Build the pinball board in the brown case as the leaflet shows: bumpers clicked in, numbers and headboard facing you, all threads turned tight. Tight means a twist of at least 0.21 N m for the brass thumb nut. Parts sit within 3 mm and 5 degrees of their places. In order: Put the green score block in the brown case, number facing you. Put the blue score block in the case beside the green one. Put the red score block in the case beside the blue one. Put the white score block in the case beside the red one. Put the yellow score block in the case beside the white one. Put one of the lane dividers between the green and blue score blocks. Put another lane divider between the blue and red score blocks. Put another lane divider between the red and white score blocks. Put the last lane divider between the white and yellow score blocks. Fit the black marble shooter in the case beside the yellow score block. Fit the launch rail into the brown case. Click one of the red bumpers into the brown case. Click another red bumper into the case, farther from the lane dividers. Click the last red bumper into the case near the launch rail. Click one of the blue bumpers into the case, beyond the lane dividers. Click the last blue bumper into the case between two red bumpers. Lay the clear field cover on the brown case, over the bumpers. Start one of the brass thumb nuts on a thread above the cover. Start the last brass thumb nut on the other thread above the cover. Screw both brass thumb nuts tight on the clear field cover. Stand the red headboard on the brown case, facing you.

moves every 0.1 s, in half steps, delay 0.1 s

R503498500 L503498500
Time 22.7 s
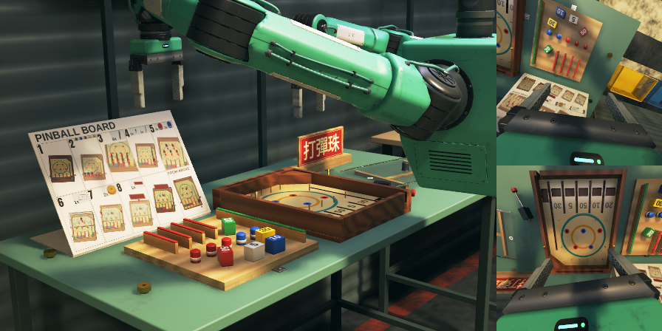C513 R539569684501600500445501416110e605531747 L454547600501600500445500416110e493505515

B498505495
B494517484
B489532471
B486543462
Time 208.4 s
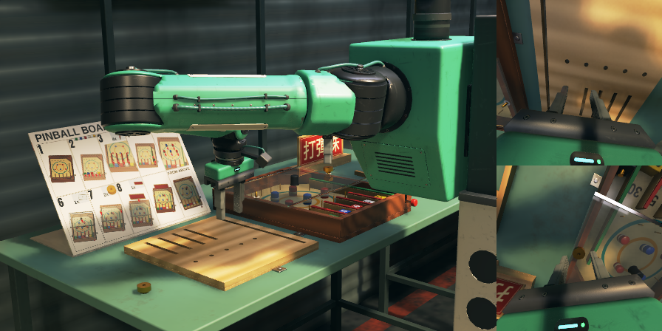C513 R556609720501600500481500402044e645550748 L486615614497599513431507428044e454537523

L425528386492484497500e567518374
L425524386492484497500e573520390
L423522384492484497500
L423518384492484497500
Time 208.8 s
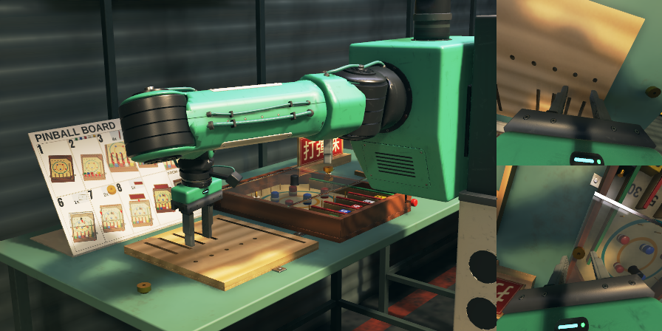C513 R556609720501600500481500402044e645550748 L469621590499600507440505420044e469541496

L426516384491484499500
L432510395493484500500
L441506411493488500500
L458502436496492499500e530512479
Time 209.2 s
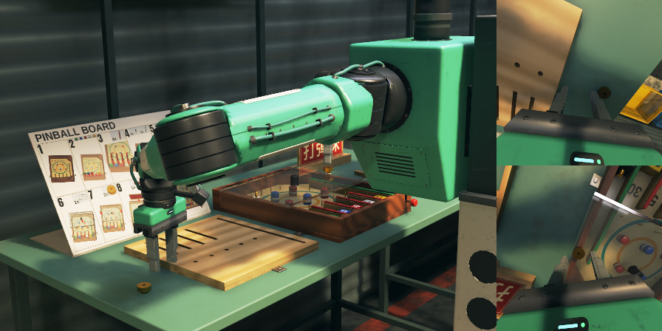C513 R556609720501600500481500402044e645550748 L454625566500600502449502414044e484545480

L477502463497494501500
L488498485
L498498496
hold
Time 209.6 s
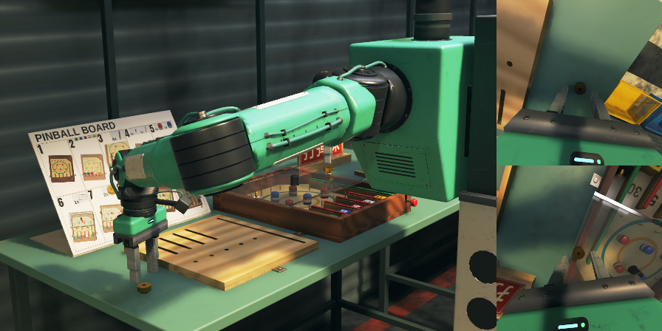C513 R556609720501600500481500402044e645550748 L447625556500600500453500412044e489547476

hold
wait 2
R503500502 L505498503
hold
hold
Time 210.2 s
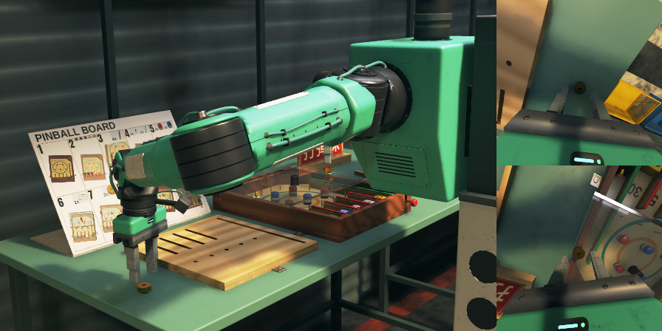C513 R556609720501600500481500402044e645550748 L447625556500600500453500412044e488547476

hold
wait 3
R503504499 L499502497
R503512499 L499510494
R503524499 L501522496
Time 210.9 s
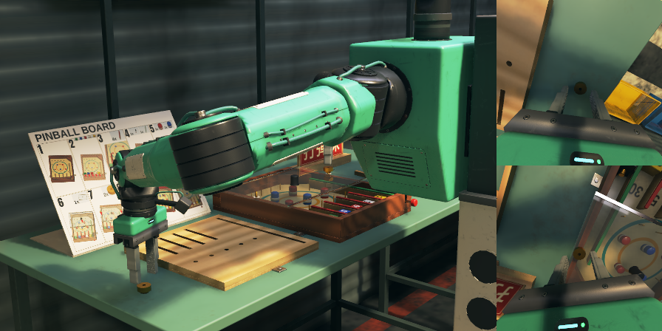C513 R556610721501600500481500402044e645550748 L447626556500600500453500412044e488547476

R501530498 L501530498
R501526498 L501524498
R503516499 L501514498
hold
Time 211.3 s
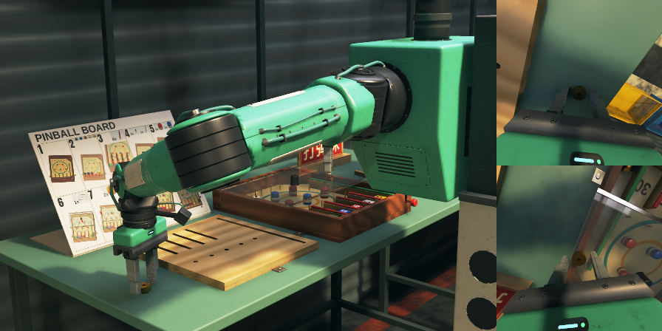C513 R556616721501600500481500402044e644552747 L447631556500600500453500412044e487546477

L503500499
R501498498500500500460 L503498499500500500460
R500498500500500500460 L503498499500500500460
R502498501500500500460 L502498501500500500471
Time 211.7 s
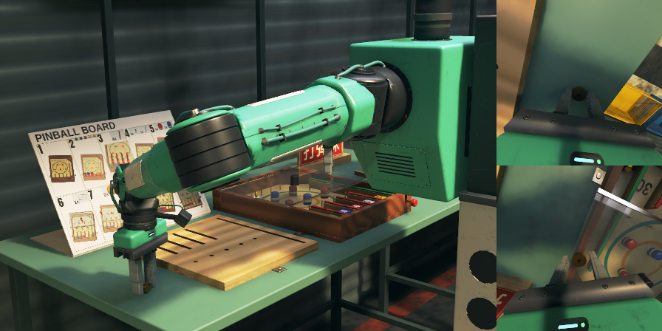C513 R556616720501600500481500402030e645552747 L447632556500600500453500412027e487546477

R503498499
hold
hold
L503490499
L503480502
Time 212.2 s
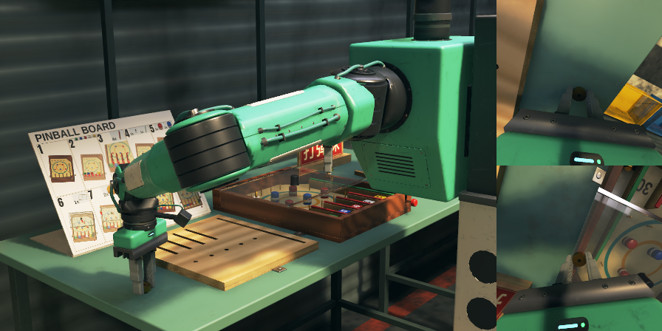C513 R556616721501600500481500402025e645552747 L447632556500600500453500412027e487546477

L511462517500496500500
L520444535500492500500
L536422565500486500500
L550412591500480500500
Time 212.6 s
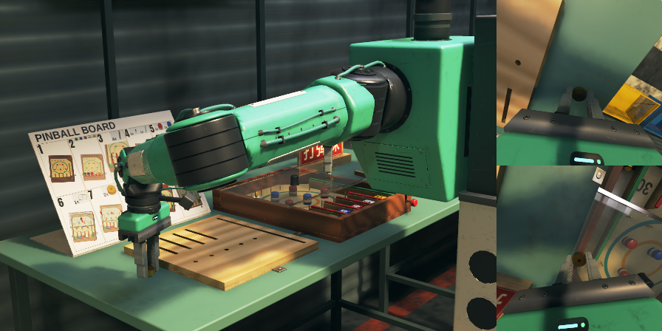C513 R556616721501600500481500402025e645552747 L450623561500600500457500410027e486546478

L558422608498474499500
L563440616498472499500
L565466620500472500500e413462606
L567486621501472498500e415460619
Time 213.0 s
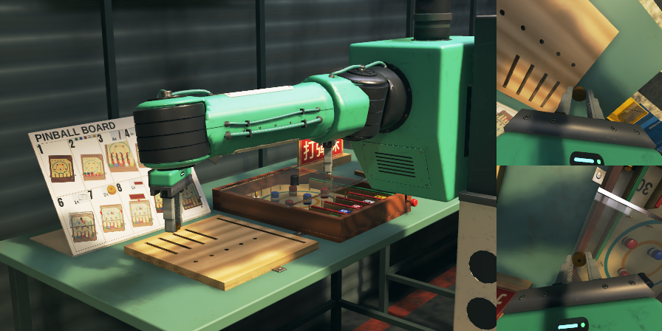C513 R556616721501600500481500402025e644552747 L462609584500600499474499403027e473542490

L565494620501472498500e422462633
L565498620501472498500
L565500620502472501500
L564500621502472501500
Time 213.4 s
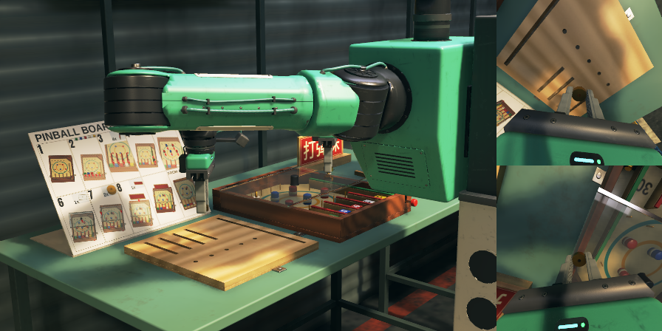C513 R556616721501600500481500402025e645553747 L475608610501600499495499400027e457534517

L564500621503472499500e469480659
L564498621503472499500
L564498621502472501500
L562500620502472501500
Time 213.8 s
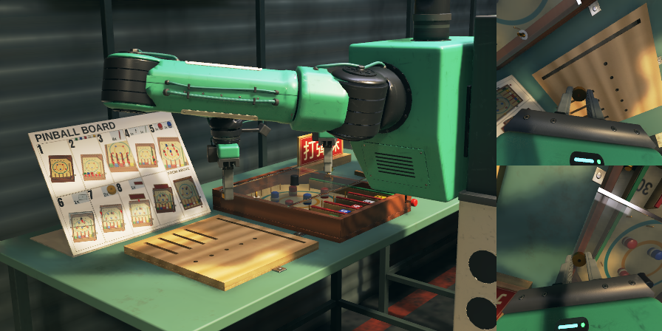C513 R556616721501600500481500402025e645552747 L489608635500600499515499401027e450530550

L559500618503472499500e516500640
L556500611503474499500e523500628
L544502589503480499500e523506599
L533506563503484499500e520510571
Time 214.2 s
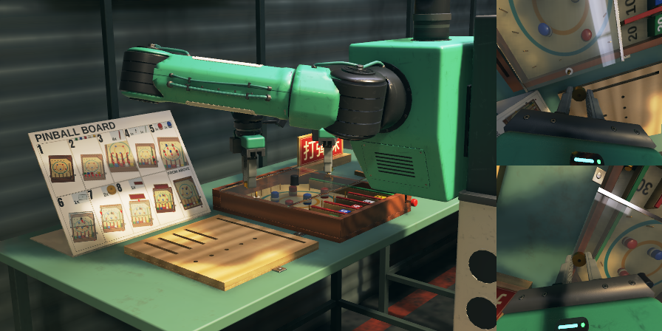C513 R556616721501600500481500402025e645552747 L501608659501600499533499406027e452529580

L517510533e512510539
L506512513
L501510503
hold
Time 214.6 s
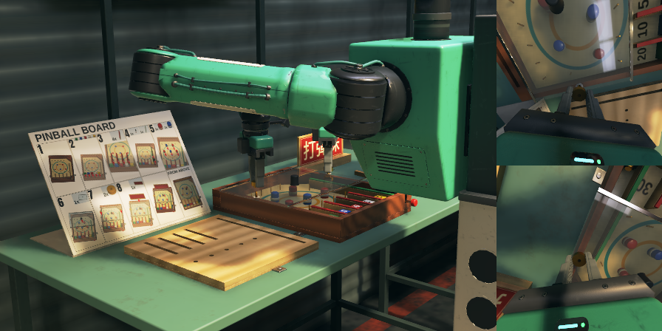C513 R556616721501600500481500402025e644552747 L505611666501600500538500408027e455531589

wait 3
L499498497
L499498494
hold
hold
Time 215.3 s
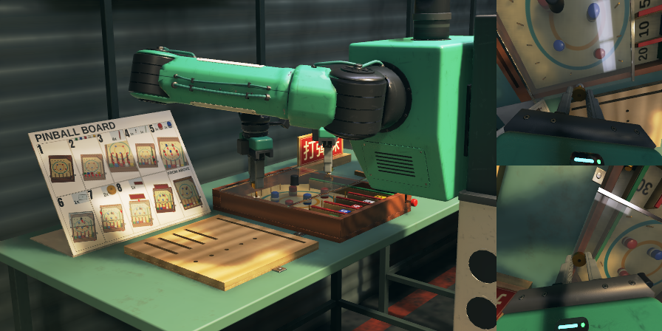C513 R556616721501600499481500402025e645552747 L504611666501600500538500408027e455531589

hold
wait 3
L501504498
L501508498497498501500
L501516498
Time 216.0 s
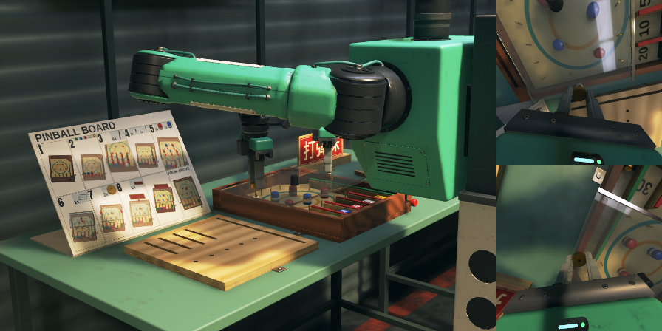C513 R556616721501600500481500402025e645552747 L504612665501600500538500408027e455532589

L501518498500500500500
L501516498
L501510498
L501506498
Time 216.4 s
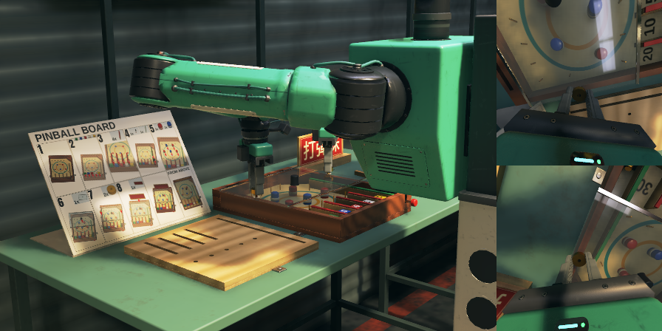C513 R556616721501600500481500402025e645552747 L504615666501600499539499408027e455534590

hold
hold
R503498499500550500500 L501500498500550500500
R503498499500600500500e497502501 L501500498500600500500e499500502
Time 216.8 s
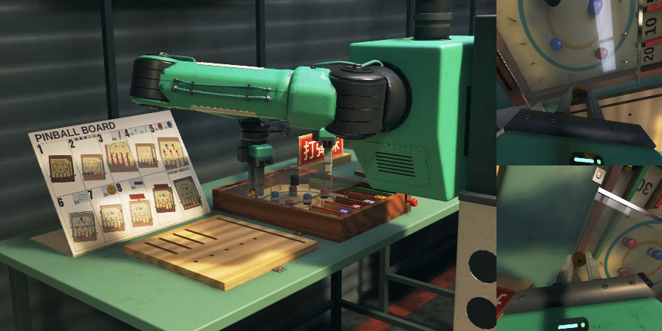C513 R556616721501600499478500402025e645552747 L504616665501600499536499407027e455534590

R503498499501622498500 L501500498500622500500
R503498499500624500500 L501500498500624500500e502498504
R503498499500624500500 L501500498500624500500
R503498499501624498500 L500500500500624500500
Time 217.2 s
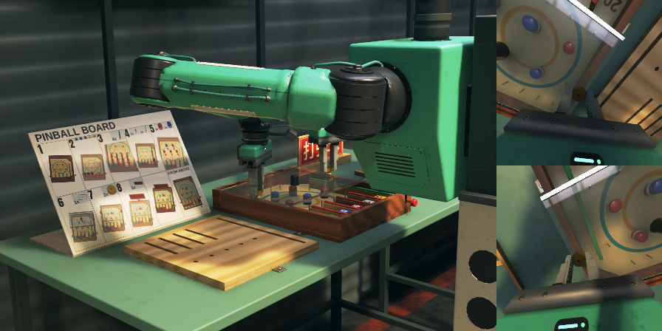C513 R556616721500600500411500453025e645553747 L504616665501600500451500413027e455534590

R503498499501624498500e496502499 L502500501498622499500e502504504
R503498499500624500500 L502500501500622500500
R503498499500624500500 L502500501501624498500e502498504
R503498499501624498500 L502500501501624498500
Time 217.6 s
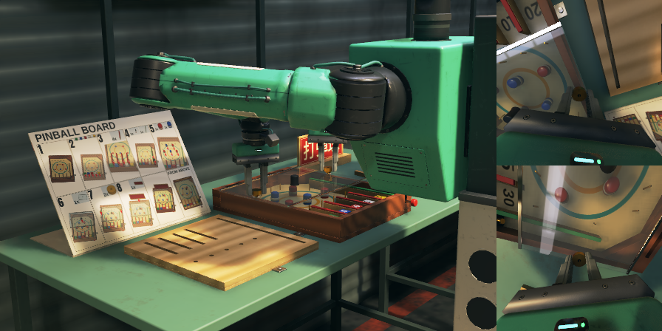C513 R556616721500600500408501540025e645555747 L504616665501600499402500483027e455534590

R503498499500624500500 L502500501500624500500
R503498499500624500500e498504499 L503500499501624498500e501504503
R503498499500624500500 L503500499501624498500
R503498499500624500500 L504500501501624498500
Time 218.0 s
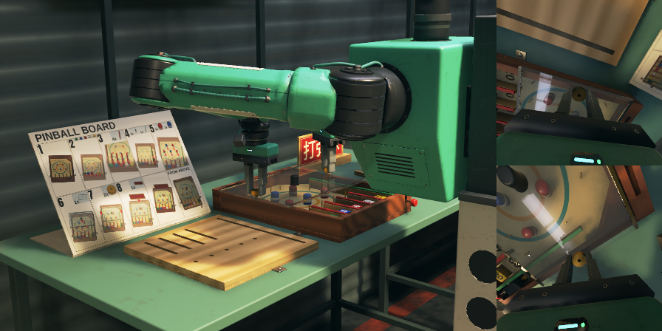C513 R556616721500600500473500596025e645556747 L504616665501600499425501566027e455534590

R503498499500624500500 L504500501500622500500e501502503
R503498499500624500500 L504500501501622498500
R503498499500622500500e496504499 L504500501501624498500e502502504
R503498499500622500500 L503498499500624500500
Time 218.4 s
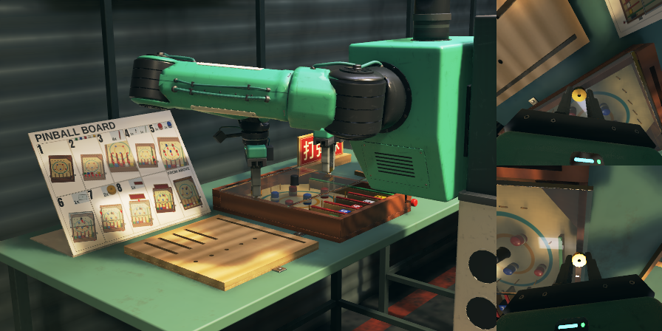C513 R556616721500600500559500581025e645558747 L504616665501600500504500600027e455534590

R503498499500624500500 L503498499500624500500
R503496499500624500500 L504498498500624500500e502500504
R503496499500624500500 L504498498500624500500
R503496499500624500500e498506499 L504498498498624499500
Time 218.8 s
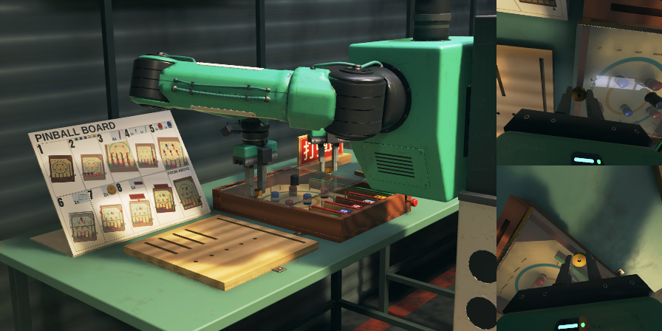C513 R556616721501600500600499505025e645560746 L504616666500600500581500559027e455534590

R503496499500622500500 L504498498498624499500
R503496499500614500500 L504498498500616500500
R503496499500574500500 L504498498501574498500e500502500
R503496499500530500500
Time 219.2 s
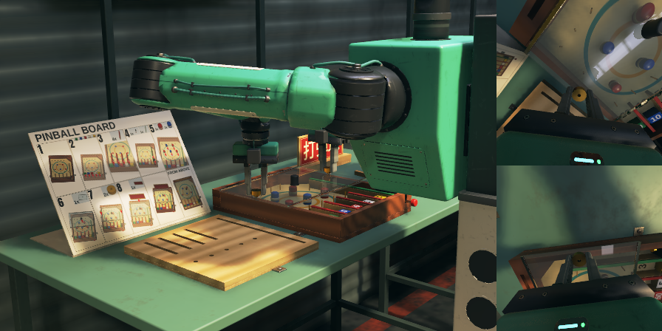C513 R556616721501600500571499430025e645562746 L504616666500600499598500479027e455535590

hold
hold
R503496499500450500511 L501498498500450500510
R503496499500400500500e498488503 L501498498500400500500e500504500
